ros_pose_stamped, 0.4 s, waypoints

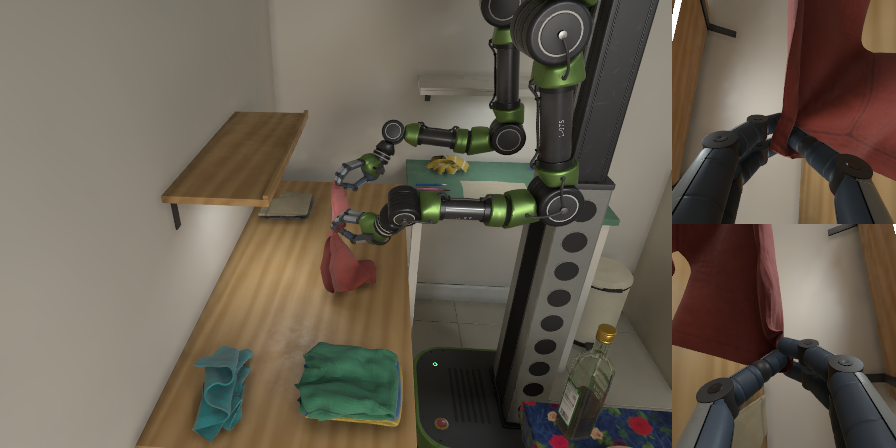R 515 -141 218, 83 50 -27, 31 0 95, 0, tips 0 -6 145, 12 3 146, -12 5 146. L 496 129 219, 82 -51 -27, -31 1 -95, 0, tips 0 8 146, 12 -5 147, -12 -4 148. Base. Camera 395 1255 891, 8 -86 -51, -100 -9 -1
right_pose: {position: {x: 0.5154, y: -0.1408, z: 0.2182}, orientation: {x: 0.448, y: 0.659, z: 0.548, w: 0.253}}
right_gripper: {position: 0.0000}
right_thumb: {thumb_x: 0.0000, thumb_y: -0.0057, thumb_z: 0.1447}
right_index: {index_x: 0.0115, index_y: 0.0032, index_z: 0.1465}
right_middle: {middle_x: -0.0115, middle_y: 0.0046, middle_z: 0.1461}
left_pose: {position: {x: 0.4956, y: 0.1287, z: 0.2186}, orientation: {x: -0.441, y: 0.664, z: -0.549, w: 0.250}}
left_gripper: {position: 0.0000}
left_thumb: {thumb_x: 0.0000, thumb_y: 0.0081, thumb_z: 0.1460}
left_index: {index_x: 0.0115, index_y: -0.0054, index_z: 0.1472}
left_middle: {middle_x: -0.0115, middle_y: -0.0041, middle_z: 0.1479}
base: {forward: 0.0000, left: 0.0000, turn_left: 0.000}

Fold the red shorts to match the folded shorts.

right_pose: {position: {x: 0.5549, y: -0.1403, z: 0.1847}, orientation: {x: 0.465, y: 0.666, z: 0.535, w: 0.235}}
right_thumb: {thumb_x: 0.0000, thumb_y: 0.0172, thumb_z: 0.1312}
right_index: {index_x: 0.0115, index_y: -0.0156, index_z: 0.1360}
right_middle: {middle_x: -0.0115, middle_y: -0.0130, middle_z: 0.1364}
left_pose: {position: {x: 0.5281, y: 0.1288, z: 0.1850}, orientation: {x: -0.457, y: 0.671, z: -0.536, w: 0.230}}
left_thumb: {thumb_x: 0.0000, thumb_y: -0.0187, thumb_z: 0.1301}
left_index: {index_x: 0.0115, index_y: 0.0156, index_z: 0.1360}
left_middle: {middle_x: -0.0115, middle_y: 0.0188, middle_z: 0.1354}
base: {forward: 0.0000, left: 0.0001, turn_left: 0.000}
